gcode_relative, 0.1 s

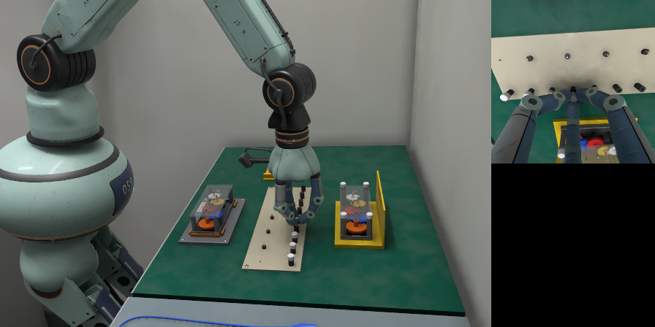R 463 -207 40, 0 0 -100, 67 74 0, 8, tips 0 -11 147, 11 6 147, -11 6 147. Base. Camera 426 -980 475, -6 92 -38, 100 3 -8

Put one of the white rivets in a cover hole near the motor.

G91 G1 X-13.9 Y10.1 Z10.1 A0.0 B0.0 C0.0 S0.0
